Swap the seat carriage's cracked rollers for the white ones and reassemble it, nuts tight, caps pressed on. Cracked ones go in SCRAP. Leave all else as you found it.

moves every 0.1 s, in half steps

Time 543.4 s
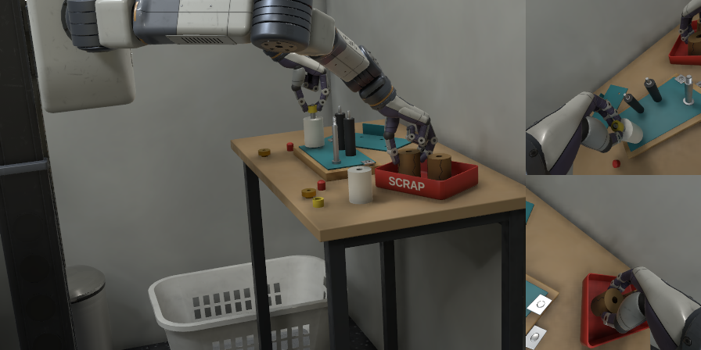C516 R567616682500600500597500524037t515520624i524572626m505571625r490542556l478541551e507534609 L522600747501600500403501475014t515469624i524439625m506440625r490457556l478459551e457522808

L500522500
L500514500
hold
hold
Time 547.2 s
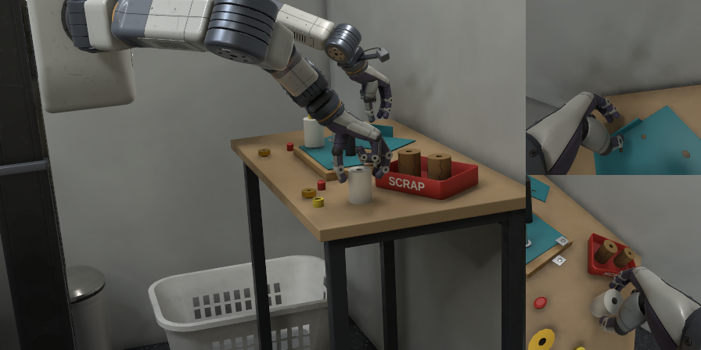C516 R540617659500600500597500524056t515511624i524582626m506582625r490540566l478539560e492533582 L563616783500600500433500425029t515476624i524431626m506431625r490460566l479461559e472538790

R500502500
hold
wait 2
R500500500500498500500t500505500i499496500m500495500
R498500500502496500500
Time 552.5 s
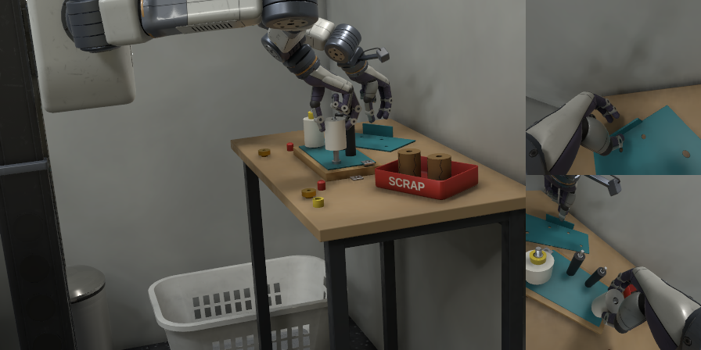C516 R532603709500600500597500525036t515520624i524571625m505571625r490543556l478542551e511527623 L563617783500600500433500425029t515476624i524431626m506431625r490460566l479461559e472538790

R500546500e502522511 Le500492498
R498532500e502516509
Re501506502 Le503486495
Le500502500
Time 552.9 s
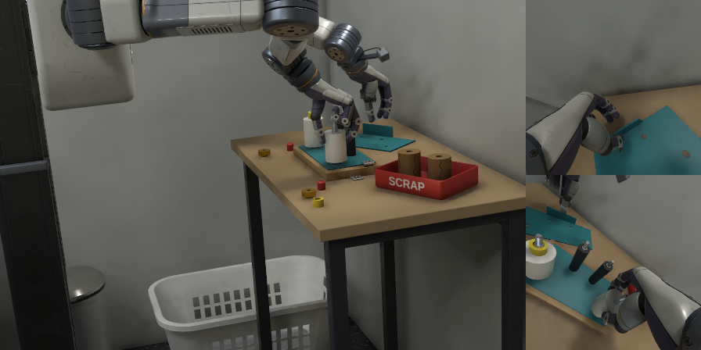C516 R532610709500600500597500525036t515520624i524571625m505571625r490543556l478542551e511530625 L563617783500600500433500425029t515476624i524431626m506431625r490460566l479461559e472537789

hold
hold
hold
R500500500
Rt501523495i499489498m501489497
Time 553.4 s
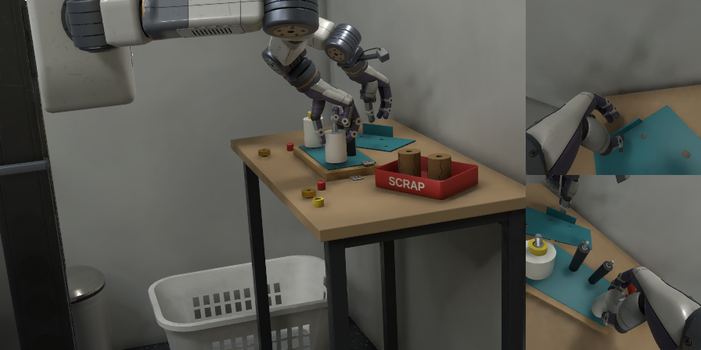C516 R532610709500600500597500525036t515520624i524571625m505571625r490543556l478542551e511530624 L563616783500600500433500425029t515476624i524431626m506431625r490460566l479461559e472537790

R500500500500498502500t500508499i500496499m500496499
R500500500500496502500t500499500i500501500m500501500
Rt500497500i499503500m499503500
R500496498t500496500i499505500m500505500
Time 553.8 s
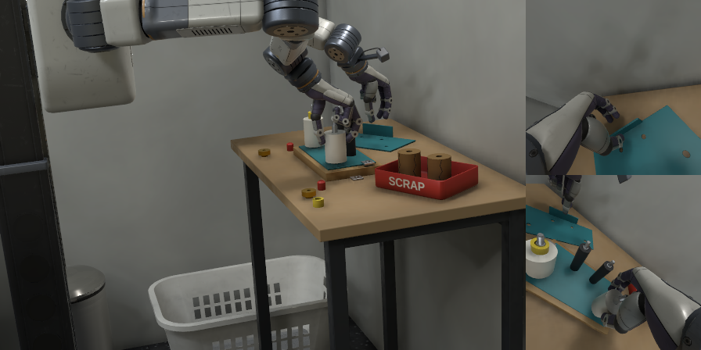C516 R532610709499600500596501527041t515517624i524573625m505574625r490543556l478542551e511530624 L563617783500600500433500425029t515476624i524431626m506431625r490460566l479461559e472537790

R500482498t500492500i500510500m500510500r500498504l500498504
R500464500t500494500i500508500m501507500r500499503l500499503
R500442500t500497500i500504500r500498506l501498505
R497426495r500499504l501500503
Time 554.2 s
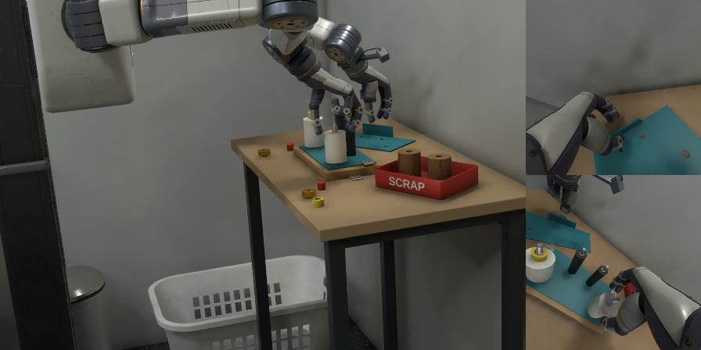C516 R532602708499600500596501527055t515511624i523582625m506582625r490541561l478540555e511527623 L563617783500600500433500425029t515476624i524431626m506431625r490460566l479461559e472537790

R494422474r500500504l500500503
R487436450500502500500r500500502l500500502
R480466419r500500502
R474496398500502500500r500500502l500500501
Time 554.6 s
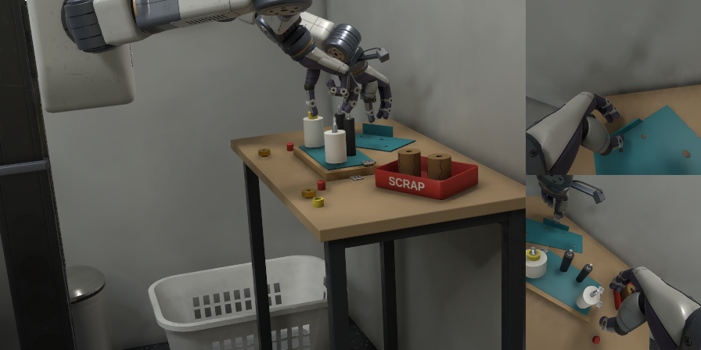C516 R529592698500600500597500526055t515511624i523582625m506582625r490541564l478540558e508520613 L563617783500600500433500425029t515476624i524431626m506431625r490460566l479461559e472537790

R473526387500502500500r500500502l501500501e460508398
R471544387r500499501
R472560391500502500500r500499501
R473568395498502500500l500499501
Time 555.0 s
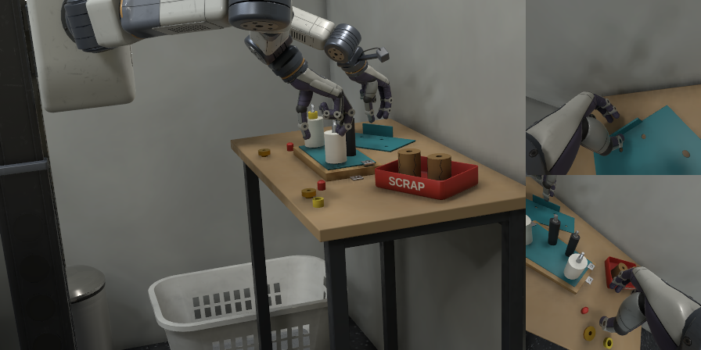C516 R524600677500600501597500525055t515511624i523582625m506582625r490540566l479540559e499523593 L563617783500600500433500425029t515476624i524431626m506431625r490460566l479461559e472537790

R475574402498504500500
R476576408
R479574421
R484566435e450544449
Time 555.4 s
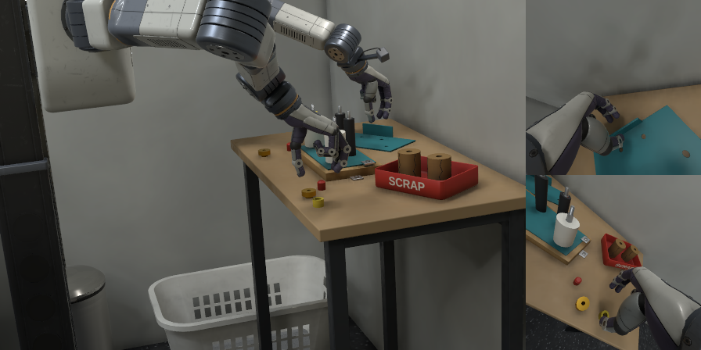C516 R520614660500600500597500524055t515511624i523582625m506582625r490540566l478539559e489531579 L563616783500600500433500425029t515476624i524431626m506431625r490460566l479461559e472537790

R490550457
R494536472500502500500
R499518487
hold
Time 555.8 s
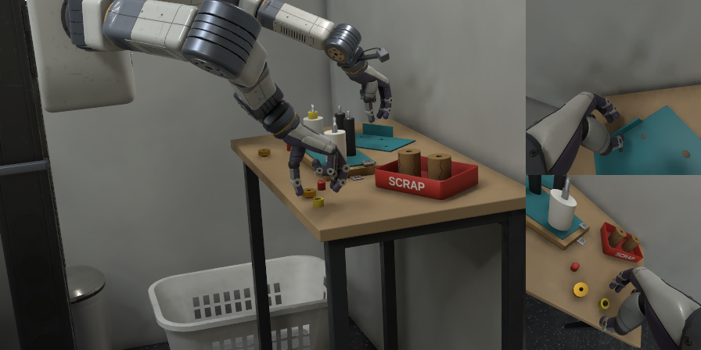C516 R519621655500600500597500523055t515511624i523582625m506582625r490540566l478539559e484536574 L563617783500600500433500425029t515476624i524431626m506431625r490460566l479461559e472537790

hold
hold
R500508502t500512500i500488500m500488500
R500516502
R500524502t500507500i500493500m500493500
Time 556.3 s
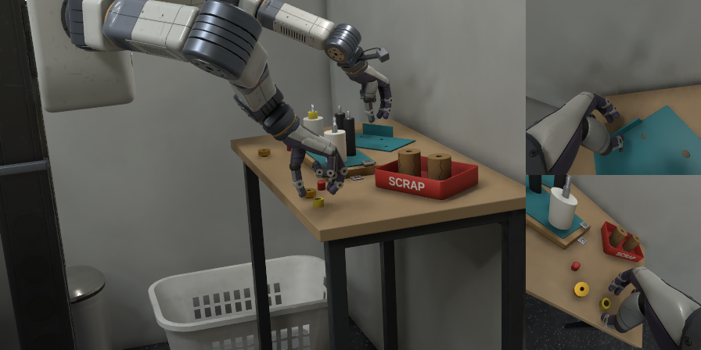C516 R519622655500600500597500523038t515520625i523572625m506573626r490540566l478539559e485537575 L563616783500600500433500425029t515476624i524431626m506431625r490460566l479461559e472537790

R500524500t501507499i500497500m500497499r500500499l500500499
R500522500t500503500i500498500m500498500r500501500l501500500
R500516500500498500500t500507499i500496499m500495499r500500499
R500508500t501517496i499490498m500490497r500500497l500501498
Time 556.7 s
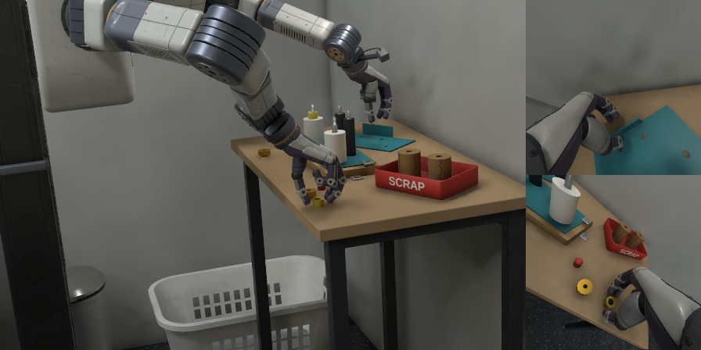C516 R519626655500600500597500523028t515526624i523568625m506568625r490540566l479539559e485539576 L563617783500600500433500425029t515476624i524431626m506431625r490460566l479461559e472537790

R500506500t500499500i500501500m500501500r500500501l500500501
Ri501503501m500504501r500500501l500500501
Rt499491502i501505501m500505502
Rt500496501i500501501
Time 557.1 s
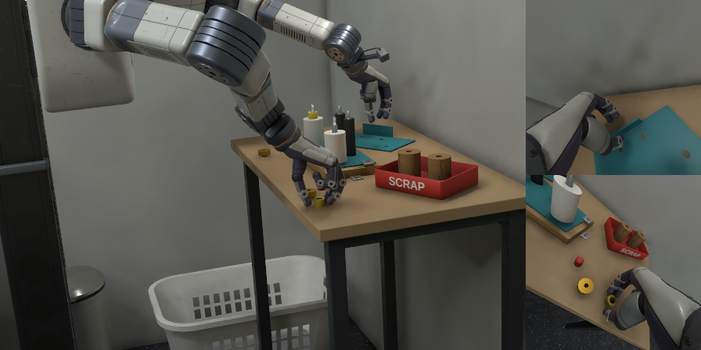C516 R519627655500600500597500524028t515526624i524569625m506569625r490540566l479539560e486539576 L563617783500600500433500425029t515476624i524431626m506431625r490460566l479461559e472537790

Rt500499500
hold
hold
R502500500500498500500t500505500i500493499m500494499 L500510500t500498500i499503500m500501500
R504500499500496500500 L500522500t500493499i499505499m500503499r500500499l500499499
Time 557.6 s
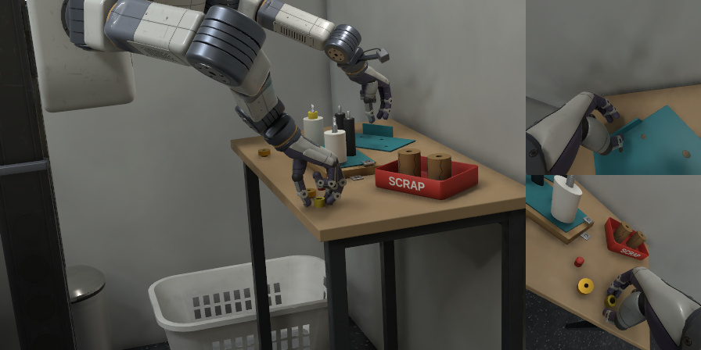C516 R519627655500600500597500524024t515527624i524565626m506566625r490540566l479539560e486539576 L563617783500600500433500425027t515474624i524432626m506432625r490460566l479461559e472538789

R504500499i500494500m500495500 L500536498500502500500t500498500i500502500m500501500r500500501l500499500
Rt500504500i500495500m500496500 L502538499t500495499i500503499m500503499r500500499l500500499
Rt500504500i500495500m500496500 L500532498502502500500t499500500i500501500m500500501r500500501l500500501
Rt500499500i500494500m500495500 L500522500t500495499i499503499m500502499r500500499l501500499
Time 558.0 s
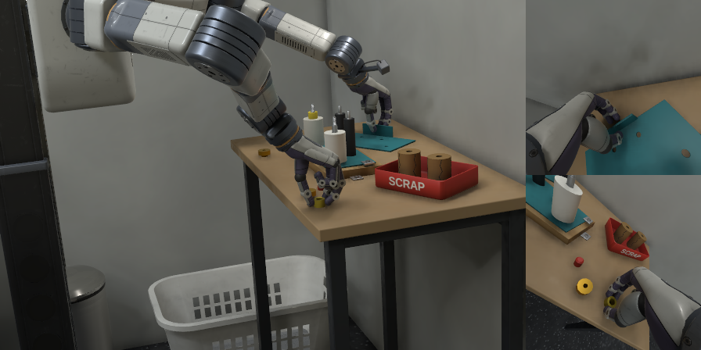C516 R519627655500600500597500525016t515530625i524559626m506562625r490540566l479539560e485539576 L563624783500600500433500426020t515470624i524436625m506434625r490460566l478461559e473542788

Rt500503499i500498499m500499499 L500512500t500500501i500501500m500500501r500500501l501500501
R500498500t501509497i499497498m500498498r500500498l500500498 L500508500t501495499i500502499m500503499r500500498l500500499
R500486502t502515496i499497498m500497498r500500497l501500497 L500506500t500503501i501498501m500500501r500500501l500500501
R502470509i499495498m499495498r500500497 Li500498501
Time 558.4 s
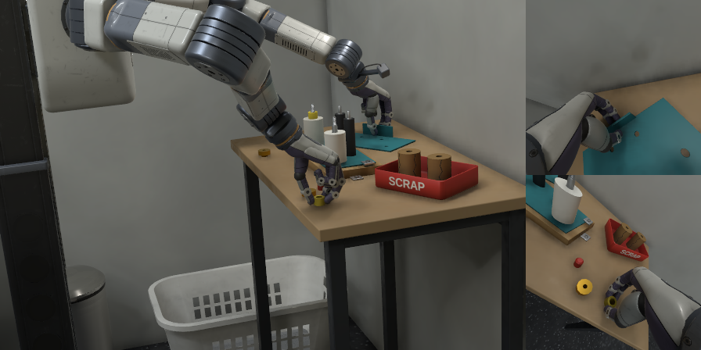C516 R519625655500600500597500525014t515532624i524559625m507562625r490540564l479539557e485538576 L563626783500600500433500426018t515469624i524436625m506435625r490460566l479461559e473543787

R506450526t501512497r500500497l501501497 Lr500500501
R512436546t501511497i499494498r500500497
R515424567i498493498r500500497l500500498e545466545
R520420583r500500497l500500498
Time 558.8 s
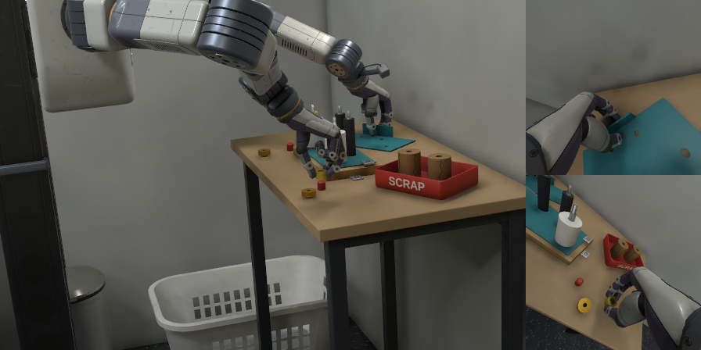C516 R521613664500600500597500525013t515532624i524559625m506561625r490540560l479540554e489534579 L563626783500600500433500426021t515471625i523435626m506435626r490460566l479461560e473543787

R522420591
R523424596r500501497l500501498
R525430598
R524434600
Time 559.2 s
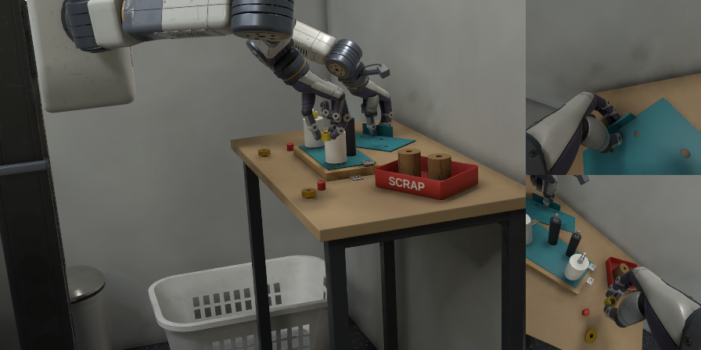C516 R526599683500600500597500525013t515532624i523559625m505561625r490541557l479541552e500527594 L563626783500600500433500426021t515471625i523435626m506435626r490460566l479461560e473543787

R525442604t500510497r499501499l500501499e545466597
R525452604e539470597
R523472596e532480594 L500500500
R518490580r500502499
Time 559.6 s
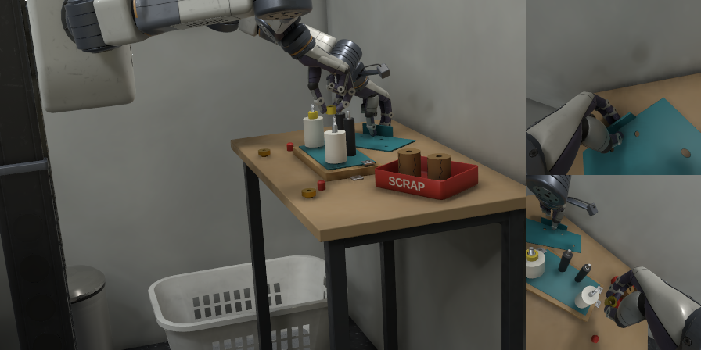C516 R530591700500600500597500525013t515532624i523559625m505561625r490542556l478541551e508522612 L563626783500600500433500426021t515471625i523435626m506435626r490460566l479461560e473543787

R514506557
R508512535
R505510515
hold
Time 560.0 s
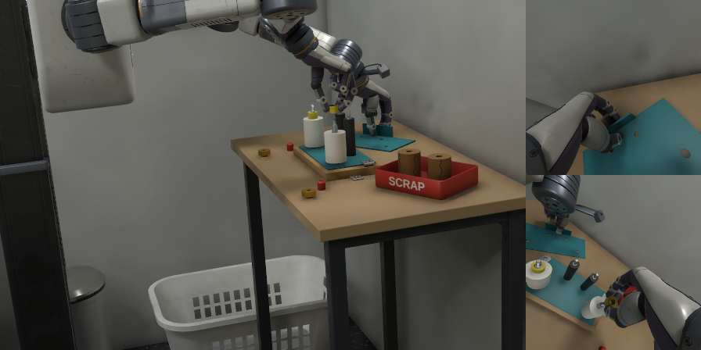C516 R532592708500600500597500525013t515532624i523559625m505561625r490543556l478542551e510523621 L563625783500600500433500426021t515471625i523435626m506435626r490460566l479461560e473543787

hold
R500500500
hold
R500502500
R500504502502500499500
R498506501504500499500
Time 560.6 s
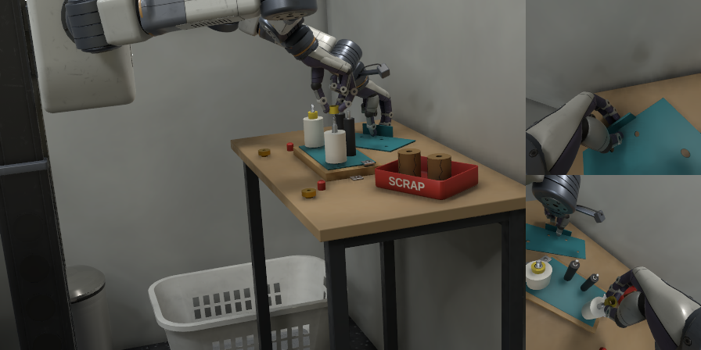C516 R532593709501600501597499525013t515532624i523559625m505561625r490543556l478542551e510523621 L563625783500600500433500426021t515471625i523435626m506435626r490460566l479461560e473543787

R498508501
R500510500502500499500
R500514500
R500518500
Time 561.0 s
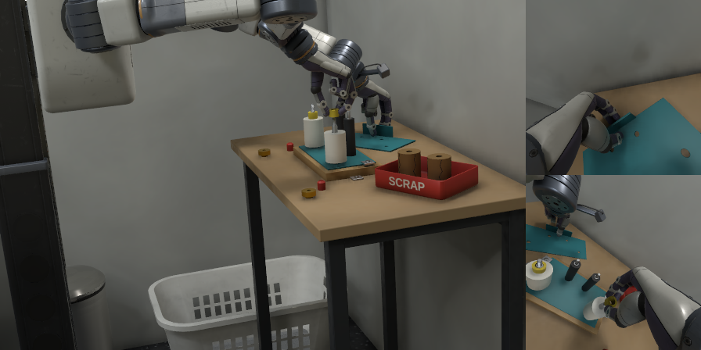C516 R532595709501600502597498525013t515532624i523559625m505561625r490543556l478542551e510524620 L563625783500600500433500426021t515471625i523435626m506435626r490460566l479461560e473543787

R500524500
R500526500
R500528500
R500526500
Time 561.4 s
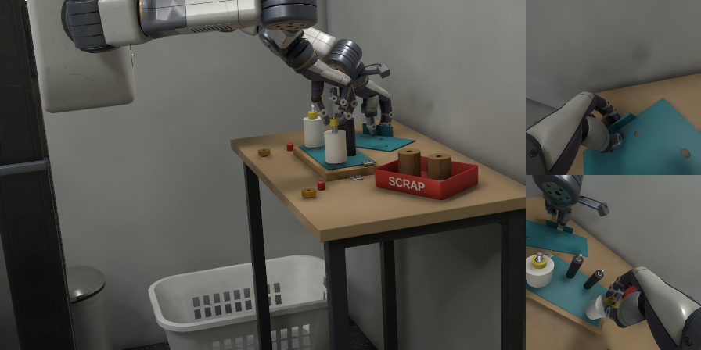C516 R532600709501600502597498525013t515532624i523559625m505561625r490543556l478542551e510527621 L563625783500600500433500426021t515471625i523435626m506435626r490460566l479461560e473543787

R500526500
R500522500
hold
R500504500
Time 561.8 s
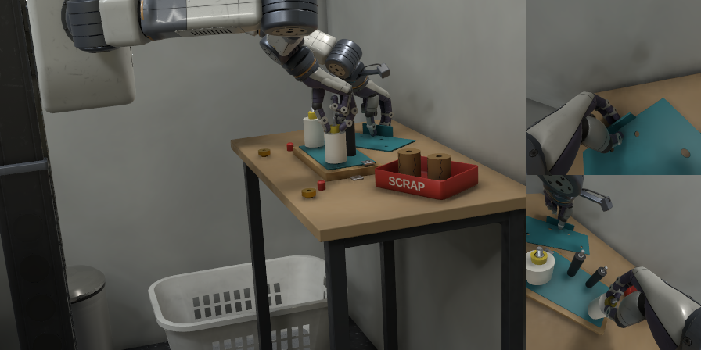C516 R532603709501600502597498525013t515532624i523559625m505561625r490543556l478542551e511530622 L563625783500600500433500426021t515471625i523435626m506435626r490460566l479461560e473543787

hold
hold
R500500500500498500500t500505499i499497499m500497499
R500500500500496500500t500501500i500500501m500499500
Rt500498500i500502500m500502500
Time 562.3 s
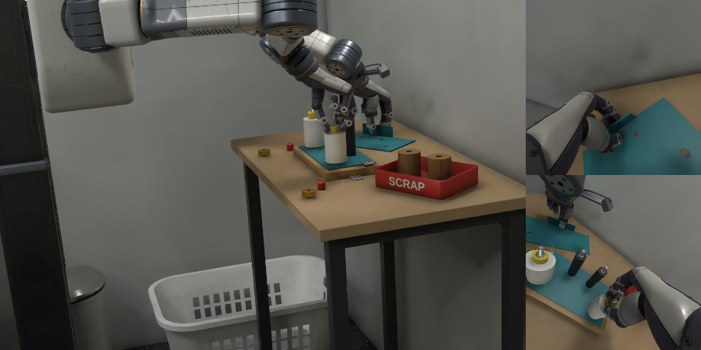C516 R532603709501600502596498527015t514531624i523560626m505562625r490543556l478542551e510530621 L563625783500600500433500426021t515471625i523435626m506435626r490460566l479461560e473543787

R500498500t500496500i500504500m500504500
R500486500t500494500i500509499m500507500r500499502l500499501
R500468500i500509499m500506500r500496503l500499504
R500448500t501498500i500505500m501503500r500499505l500499503
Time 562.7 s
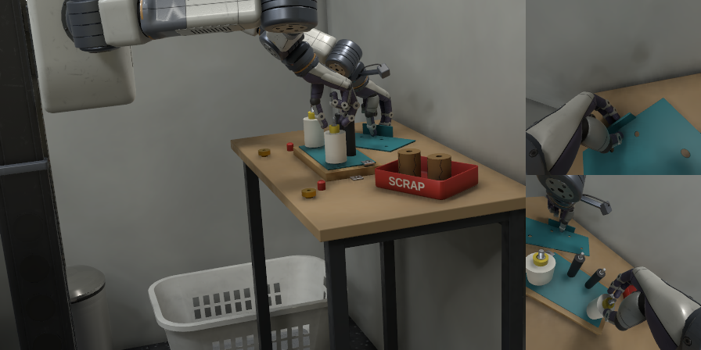C516 R532600709501600502596498527029t514525624i523569625m506569625r490540558l478540554e510528621 L563626783500600500433500426021t515471625i523435626m506435626r490460566l479461560e473543787

R500440500r500499503l501499505
R500448500500502500500r500500502l501499504
R500464500500504502500r500501504l501499504
R500482500r500501504l500500502
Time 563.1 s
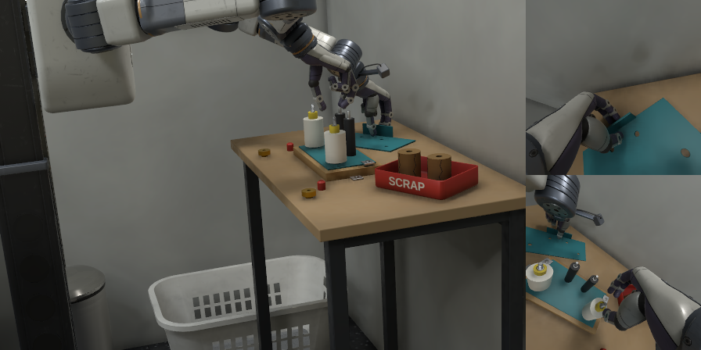C516 R531591709501600502597499525029t515525624i523569626m506569625r490541563l479539559e510523620 L563625783500600500433500426021t515471625i523435626m506435626r490460566l479461560e473543787

R500494500500502500500r500500502
R500500500r500499501l500500501
Rr500499501
hold
Rt500498500i500502500r500500501
Rt500491502i499511502m499492496
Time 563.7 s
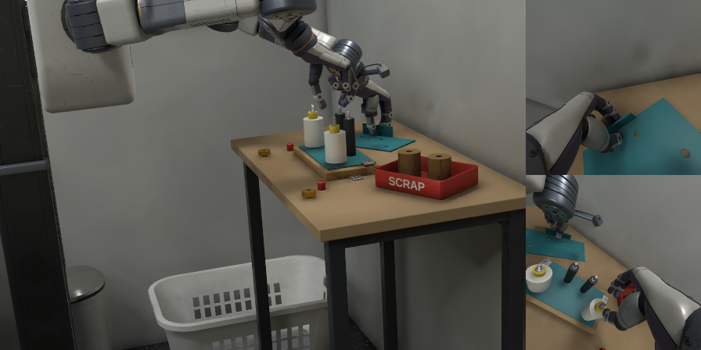C516 R532590709501600502597498525029t515525624i523569626m506569625r490540565l478539560e510522620 L563625783500600500433500426021t515471625i523435626m506435626r490460566l479461560e473543787

Rt500478502i496524502m499479478
Rt500470499i493530498m499478463
Rt500473497i496523496m498486460
Rm500494476
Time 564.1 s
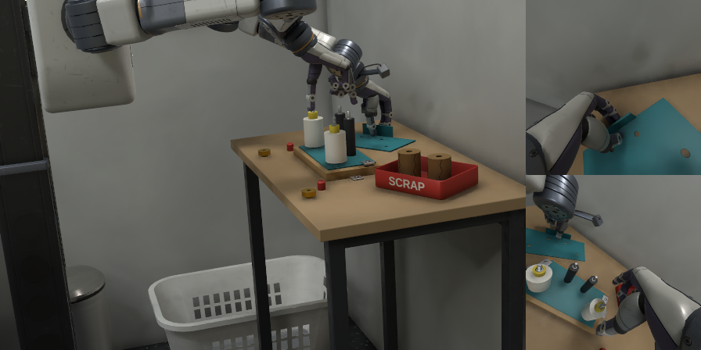C516 R532590709501600502597498525057t515499625i520597627m504546594r490540566l478539560e510522620 L563625783500600500433500426021t515471625i523435626m506435626r490460566l479461560e473543787

Ri496505498m501498491
Ri497501499m501500495
hold
R499500498t500511501i499490501 Lt500494500i500506500m500506500
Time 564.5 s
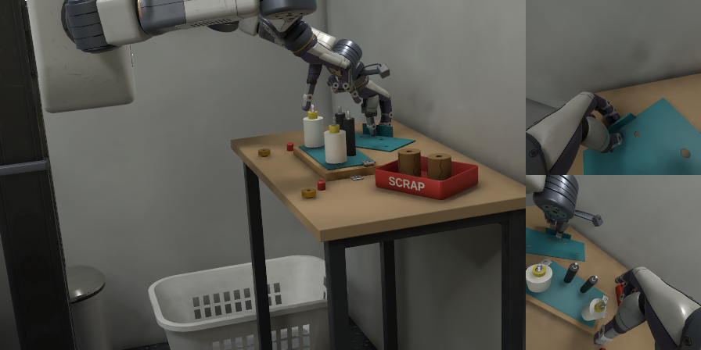C516 R532590709501600502597498525070t515488623i515602625m506543575r490540566l478539560e510522620 L563625783500600500433500426021t515471625i523435626m506435626r490460566l479461560e473543787

R496502491i500488500 L498500500498498500500
R492504482500498500500t500513500i500489499 L498500500498496500500t500494500i500506500m500506500
R488510473500496500500t500510495i500489489 Lt500495500i500506500m500506500
R486518464t500512489i501488483 Lt500495500i500506500m500506500
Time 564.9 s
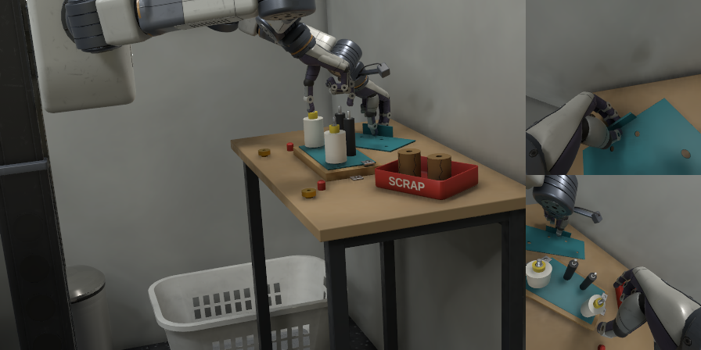C516 R530591706501600502597498526046t515504623i515586622m506544575r490540566l478539560e509523617 L563626783500600500434500425007t515464625i524442626m506442626r490460566l479461560e473543787

R482528455498494500500t501512484i501490485 Lt500495500i500507500m500506500
R481538450498494501500t501510487i501492493 Lt500495499m500505499
R479544448498492501500i500497498 L500500500t501488496i498507497m500506497r500500499
R479548450500494500500i501497500 Lt504465481i495518490m499517489r500500497l500500498
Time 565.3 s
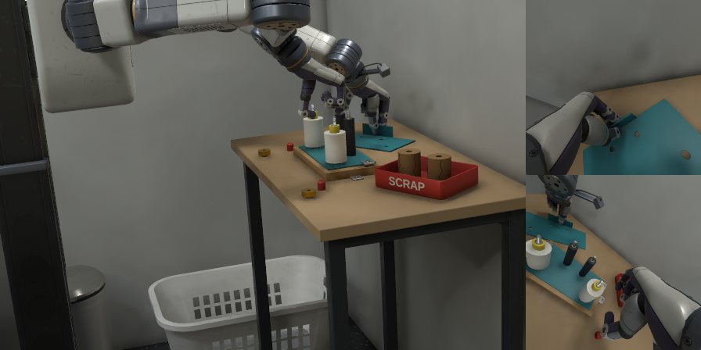C516 R527598697501600501595499530026t516518607i516574608m506544575r490540566l478539560e507526608 L563625783500600500434500425000t515462625i524447627m506446626r490460566l479461560e473543787

R477550449500494500500t500503499i500497499 Lt509449462i493528483m497526481
R477552449500494500500t501513497i502488496m500500497r500500498l501500498 L500496500500500502500t511447455i491530481m498528479r500500497l501500497
R479550450498492501500t500504500i500496499m500500499r500499500l501500499e481520459 L501492502495500505500t511447455r500500497
R480550452498492500500t501512497i502489496m500500498r500500498l500500498e478516460 L501486502490500510500t510448456i491531480r500500497l501499498
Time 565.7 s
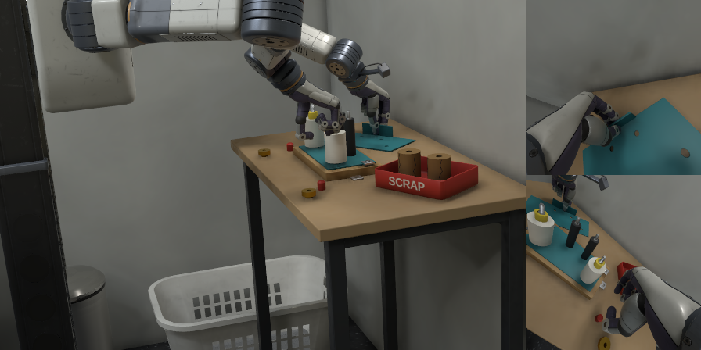C516 R523607687501600501594499534014t517526605i518566605m506544573r490540565l479539559e503531599 L563625783499600499434498425000t515459624i524447626m506447625r490460562l479461557e473543787

R480550452498492500500t500495501i499506502m500500502r500500501l500500501 L503480503485500513500r500500497l500500498
R480552452500494500500 L500460500487506513500r500500497l500500498
R480548452500494502500 L499428494492514508500
R481542457500494502500 L494400482497520503500r500499497l500499498e488438532
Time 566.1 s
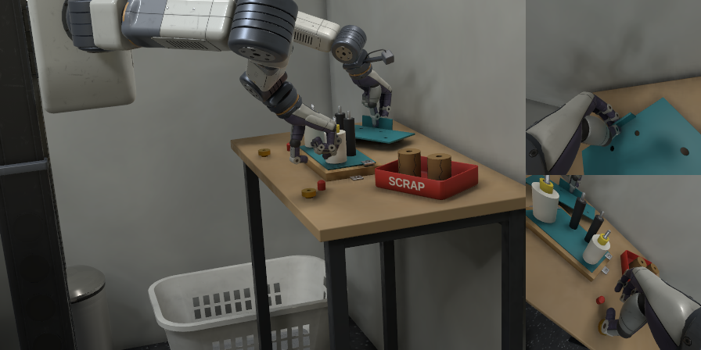C516 R519617678500600500592500538020t517522606i517572607m506544574r490540566l479539560e499535592 L563619783491599491432488428000t515459624i524447625m506447625r490460559l479460554e473541788

R482534463 L489388467498524500500e481426537
R485528468500496500500 L483392451500526500500
R488522473 L476404435500528500500r499499499l500499498
R491516477500496500500 L473418422500526502500
